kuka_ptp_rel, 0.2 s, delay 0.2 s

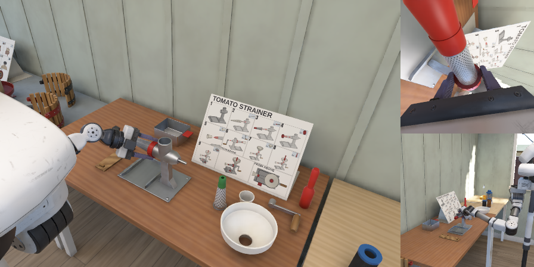R joints -97 64 89 117 79 47 -76, 728 118 150, 65 -62 -45, 57 0 82, 58. Torso joints 661. Base. Camera 78 -457 814, 71 41 -57, 52 -85 4

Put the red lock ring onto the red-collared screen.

PTP_REL {A1 -1.53, A2 -4.02, A3 0.30, A4 -0.53, A5 -1.78, A6 -0.48, A7 7.78}
GRIP(73.1)
